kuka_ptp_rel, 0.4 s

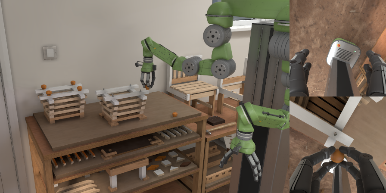R joints 65 -17 90 40 119 149 -158, 255 -580 248, 0 0 -100, -85 -52 0, 7, tips 19 -12 145, 18 11 146, -18 9 145, -18 -10 146. L joints -2 -34 14 128 127 139 -121, 264 190 89, 0 0 -100, 34 -94 0, 126, tips 18 74 147, 18 -74 147, -18 -74 147, -18 74 147. Torso joints 782. Base. Camera 1137 894 770, -48 -82 -33, -86 50 1

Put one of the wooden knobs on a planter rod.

R: PTP_REL {A1 -0.60, A2 0.02, A3 0.14, A4 -0.24, A5 -0.07, A6 -0.11, A7 -0.50}
R: GRIP(0.0)
R: SET_index({index_x 1.0, index_y -1.3, index_z -0.5})
